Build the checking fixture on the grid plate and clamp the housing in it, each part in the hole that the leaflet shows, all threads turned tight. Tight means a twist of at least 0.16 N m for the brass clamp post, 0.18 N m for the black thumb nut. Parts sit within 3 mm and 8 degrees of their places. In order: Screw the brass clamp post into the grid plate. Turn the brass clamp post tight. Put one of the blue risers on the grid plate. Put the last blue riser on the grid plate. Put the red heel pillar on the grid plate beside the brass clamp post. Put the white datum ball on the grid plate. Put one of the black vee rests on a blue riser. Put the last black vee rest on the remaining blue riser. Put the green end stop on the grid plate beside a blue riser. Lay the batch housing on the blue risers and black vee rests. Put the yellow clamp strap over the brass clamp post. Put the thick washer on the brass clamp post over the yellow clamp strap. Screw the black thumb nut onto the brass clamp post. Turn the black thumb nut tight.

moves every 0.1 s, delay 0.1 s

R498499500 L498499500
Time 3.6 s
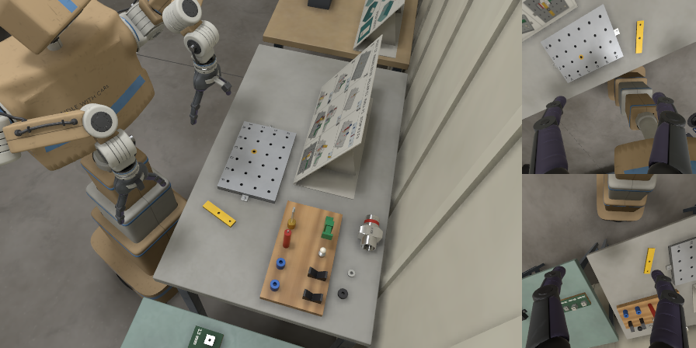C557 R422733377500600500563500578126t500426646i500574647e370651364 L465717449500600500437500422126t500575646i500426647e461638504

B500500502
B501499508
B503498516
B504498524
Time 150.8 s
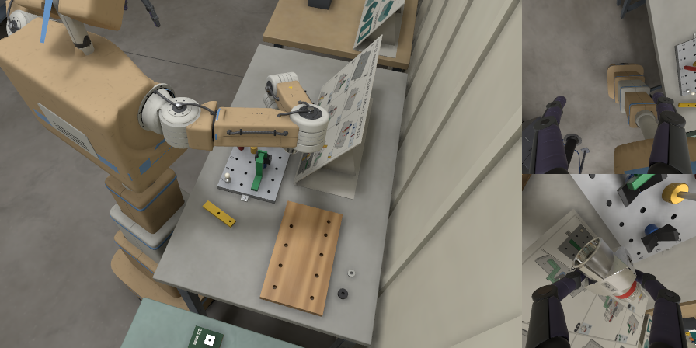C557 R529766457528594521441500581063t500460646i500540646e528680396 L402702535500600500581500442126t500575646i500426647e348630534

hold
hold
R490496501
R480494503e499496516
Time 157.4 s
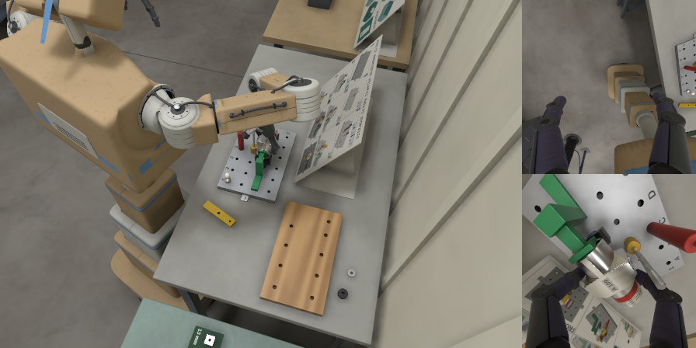C557 R507777460510599509443498582072t500456646i500544647e525678416 L402702535500600500581500442126t500575646i500426647e348630534

Rt500499500
hold
hold
R499489499
R499479499
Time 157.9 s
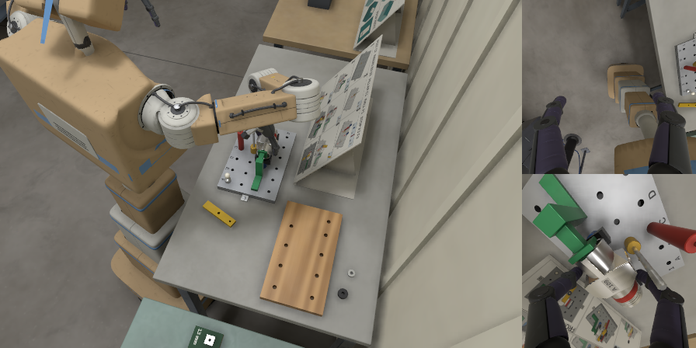C557 R507777459510599509443498582079t500452646i500548647e525678416 L402703535500600500581500442126t500575646i500426647e348630534

R499470500e500481498
R499466498500499500500t500506500i500494500e500477495
R499467492499492499500t500512500i500488500e500478491
R499471486497484499500i500488500
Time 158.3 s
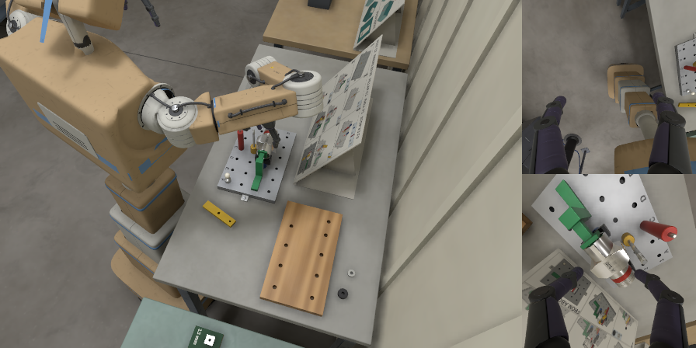C557 R507764459510599510441498581073t500455646i500545647e526671414 L402703535500600500581500442126t500575646i500426647e348629534

R499481482496475499500t500511500i500488500
R499490480495468499500t500502500i500496500
R499494479494465499500t500512498i500483497
R499495479495466499500t500503499i500495499
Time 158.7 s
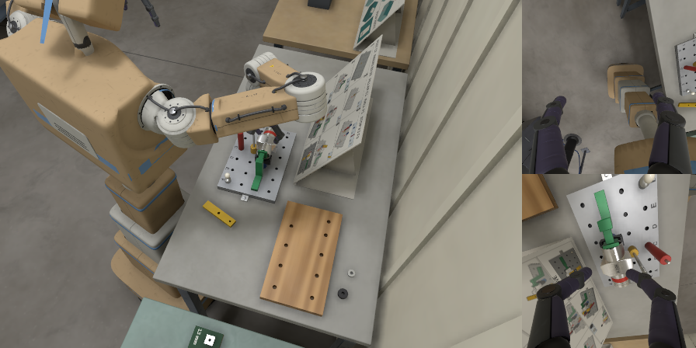C557 R507757451508599508414503552051t500466646i500533647e526665407 L402702535500600500581500442126t500575646i500426647e348630534

R498496480496471500500t500513497i500482495
R498496483497478500500t500499501i500503501
R499497489498488500500i500505502e500497493
R499498496499496500500
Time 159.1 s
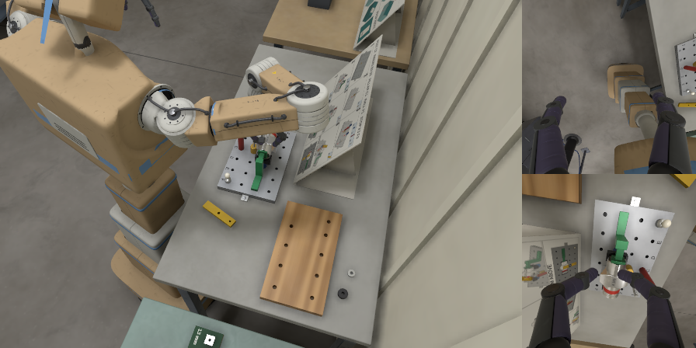C557 R507756444506600506401505515032t500474645i500523645e527665399 L402702535500600500581500442126t500575646i500426647e348630534

hold
hold
hold
B494505495
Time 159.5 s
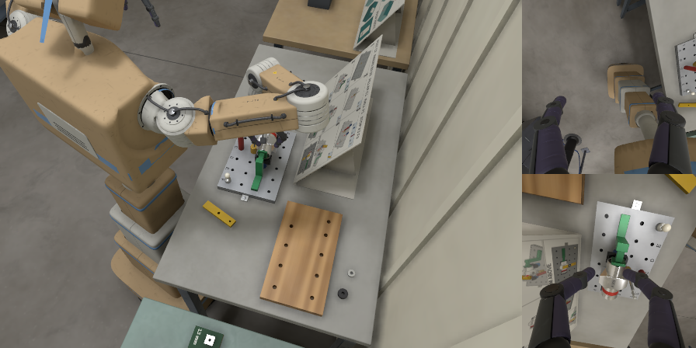C557 R507756443506600505401505514041t500471646i500529647e527665399 L402703535500600500581500442126t500575646i500426647e348630534

B485514487
B475523477
B467530470
B463534466
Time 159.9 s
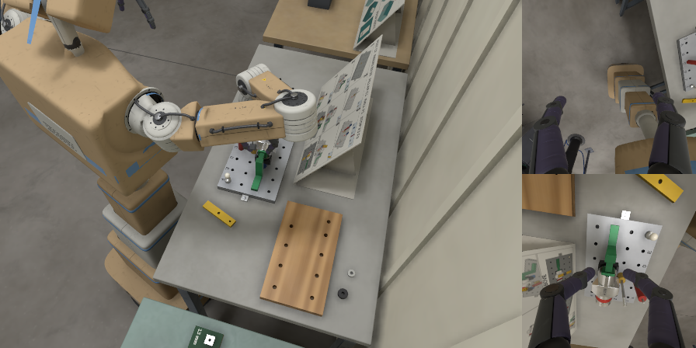C557 R497756436506600505402505519041t500471646i500529647e518664392 L397703533500600500578500438126t500575646i500426647e343630534

B462535464
R501500501500500500500 B464533466
B469528471
B477521479
